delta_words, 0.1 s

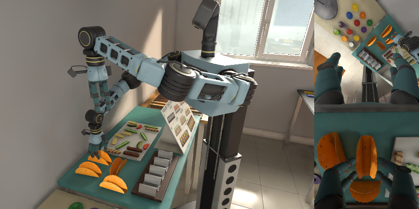R -308 718 927, 0 100 0, 33 0 94, 42, tips 19 -29 131, 19 30 131, -19 29 131, -19 -29 131. L -203 308 698, 0 100 0, -39 0 92, 112, tips 19 66 131, 19 -66 131, -19 -66 131, -19 66 131. Base. Camera 1629, 0 42 91, 100 -1 0

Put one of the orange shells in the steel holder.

R right 8 up 55 near 3 tipaway 0 close 15t500505499i500492498m500492499r500507498 L right 0 tipaway 0 B500500500
